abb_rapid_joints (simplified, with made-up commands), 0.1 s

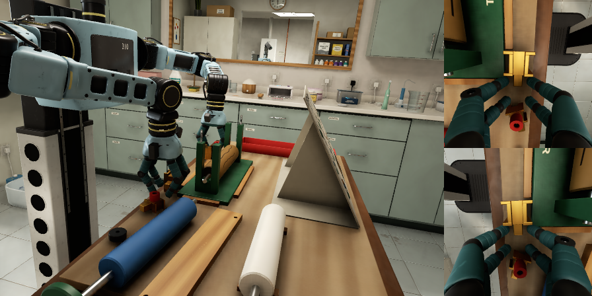R joints 83 62 -98 127 -99 76 -115, 370 -184 45, 0 9 -100, 100 1 0, 26, tips 19 -21 131, 19 22 131, -19 20 131, -19 -20 131. L joints 81 63 -96 128 -100 76 -113, 367 183 45, 0 -9 -100, -100 -1 0, 27, tips 18 21 131, 19 -22 131, -19 -20 131, -19 20 131. Torso joints 655. Base. Camera 666 -779 340, -25 93 -28, 96 28 6
T_ROB_R: MoveAbsJ [82.8,62.3,-98.0,127.2,-99.4,75.9,-114.8], v10, fine, tool0;
T_ROB_R: g_MoveTo 26.3;
T_ROB_R: Set_thumb [18.6,-20.7,131.0];
T_ROB_R: Set_index [18.6,21.8,131.2];
T_ROB_R: Set_middle [-18.6,19.8,131.2];
T_ROB_R: Set_ring [-18.6,-19.9,131.3];
T_ROB_L: MoveAbsJ [81.1,62.6,-96.4,127.8,-100.2,76.5,-113.4], v10, fine, tool0;
T_ROB_L: g_MoveTo 26.5;
T_ROB_L: Set_thumb [18.4,20.9,131.1];
T_ROB_L: Set_index [18.6,-21.8,131.2];
T_ROB_L: Set_middle [-18.6,-19.8,131.1];
T_ROB_L: Set_ring [-18.6,20.0,131.2];
Set_torso [655.3];
Set_base [0.0,0.0,0.0];

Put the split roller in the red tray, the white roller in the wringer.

T_ROB_R: MoveAbsJ [85.2,63.1,-95.9,128.5,-96.0,78.6,-114.8], v100, fine, tool0;
T_ROB_R: g_MoveTo 25.8;
T_ROB_R: Set_thumb [18.6,-20.5,131.0];
T_ROB_R: Set_index [18.6,21.5,131.3];
T_ROB_R: Set_middle [-18.6,20.0,130.5];
T_ROB_R: Set_ring [-18.6,-21.2,130.8];
T_ROB_L: MoveAbsJ [84.0,63.4,-93.7,129.3,-96.0,79.9,-113.4], v150, fine, tool0;
T_ROB_L: g_MoveTo 26.0;
T_ROB_L: Set_thumb [18.4,20.6,131.1];
T_ROB_L: Set_index [18.6,-21.4,131.3];
T_ROB_L: Set_middle [-18.6,-20.4,131.2];
T_ROB_L: Set_ring [-18.6,20.4,131.3];
